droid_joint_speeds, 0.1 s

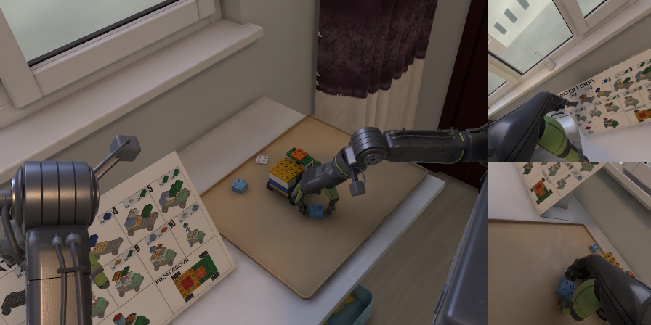R joints 5 54 -19 124 43 -65 19, 407 -257 26, -1 0 -100, 94 35 -1, 45, tips 15 17 124, 24 76 126, 6 77 125, -10 40 66, -21 39 59. L joints 95 48 -59 97 70 -98 42, 533 249 365, 0 0 -100, -100 0 0, 96, tips 15 12 123, 21 -106 124, 4 -106 125, -13 -107 122, -28 -104 102. Torso joints 371. Base. Camera 116 385 835, 45 -59 -67, -84 -53 -9

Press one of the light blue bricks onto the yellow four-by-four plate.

[0.00, 0.00, 0.00, 0.00, 0.00, 0.00, 0.00, 0.53, 0.000, 0.000, 0.000, 0.000, 0.000, 0.000, 0.000, 0.000, 0.000, 0.000, 0.000, 0.000, 0.000, 0.000, 0.000, 0.00, 0.00, 0.00, 0.00, 0.00, 0.00, 0.00, 0.00, 0.000, 0.000, 0.000, 0.000, 0.000, 0.000, 0.000, 0.000, 0.000, 0.000, 0.000, 0.000, 0.000, 0.000, 0.000, 0.000, 0.000, 0.000, 0.00]
